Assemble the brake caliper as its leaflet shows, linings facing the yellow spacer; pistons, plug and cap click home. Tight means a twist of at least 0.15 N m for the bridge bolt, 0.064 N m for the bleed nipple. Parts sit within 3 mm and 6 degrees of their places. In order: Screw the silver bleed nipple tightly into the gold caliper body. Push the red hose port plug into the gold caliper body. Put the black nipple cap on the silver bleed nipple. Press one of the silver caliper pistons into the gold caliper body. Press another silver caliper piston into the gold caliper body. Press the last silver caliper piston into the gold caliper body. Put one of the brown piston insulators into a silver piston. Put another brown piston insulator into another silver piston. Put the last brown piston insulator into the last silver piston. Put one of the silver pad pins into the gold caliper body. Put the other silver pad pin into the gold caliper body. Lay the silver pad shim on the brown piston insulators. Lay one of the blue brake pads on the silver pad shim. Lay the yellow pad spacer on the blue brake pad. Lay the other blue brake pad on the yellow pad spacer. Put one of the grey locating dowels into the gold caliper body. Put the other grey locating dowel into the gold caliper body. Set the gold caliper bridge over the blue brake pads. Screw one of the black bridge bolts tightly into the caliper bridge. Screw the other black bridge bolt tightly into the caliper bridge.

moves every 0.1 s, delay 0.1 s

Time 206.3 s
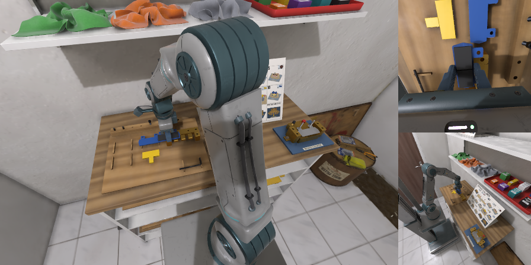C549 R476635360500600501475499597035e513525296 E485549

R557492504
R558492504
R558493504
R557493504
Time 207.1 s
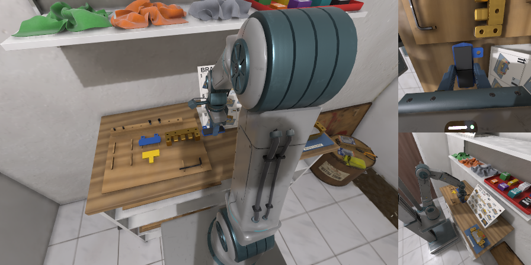C549 R521629363500600500475500597035e525521290 E485549

R558493504
R558493504
R558494504
R557495504
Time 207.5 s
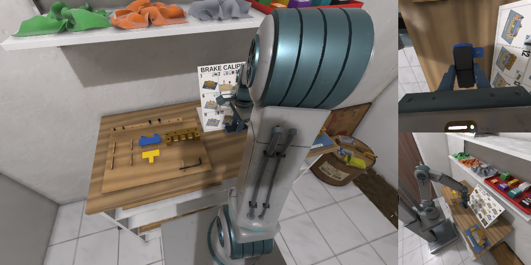C549 R545626364500600500474499597035e530522291 E485549

R557495504e507505517
R558495504
R557496504
R558496504
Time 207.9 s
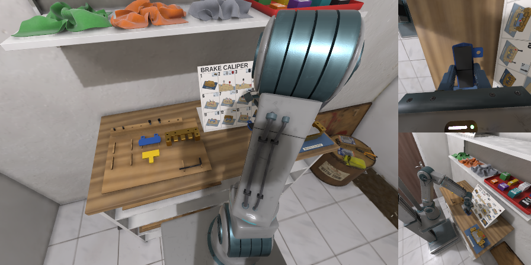C549 R572624366500600500474500596035e535524299 E485549

R558497504
R558498504500499499500
R558499504
R558501504
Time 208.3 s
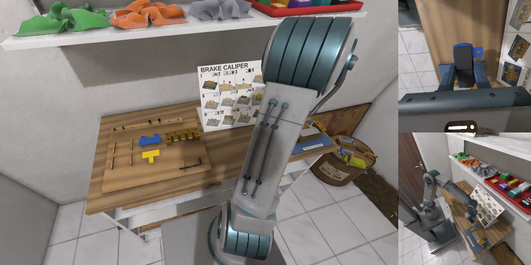C549 R593623367500600500473500596035e541527307 E485549

R557502504
R553504504500500500500
R547506503
R536508502
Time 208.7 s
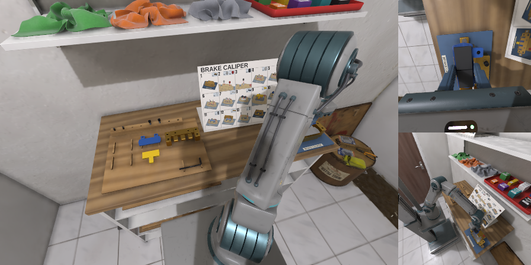C549 R616624369500600500473500596035e553535316 E485549

R524509501
R512505501
hold
hold
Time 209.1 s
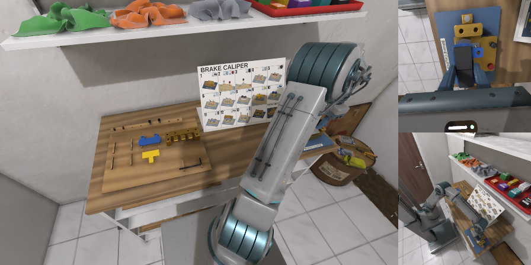C549 R627627369500600500473500596035e560540320 E485549

hold
hold
R499501500
R498503500
R498504500
